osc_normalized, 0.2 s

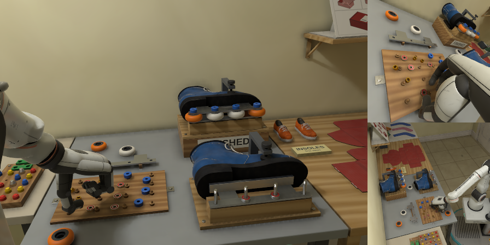R 486 152 31, 0 0 -100, 89 -46 0, 16, tips 24 40 155, 24 93 156, 9 61 105, -14 57 93, -30 56 85. Base. Camera -110 -239 516, 90 20 -38, 19 -98 -5

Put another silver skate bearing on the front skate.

[0.004, -0.004, -0.004, 0.000, 0.000, 0.000, 0.77, 0.000, 0.000, 0.000, 0.000, 0.000, 0.000, 0.000, 0.000, 0.000, 0.000, 0.000, 0.000, 0.000, 0.000, 0.000, 0.000, 0.000, 0.000]
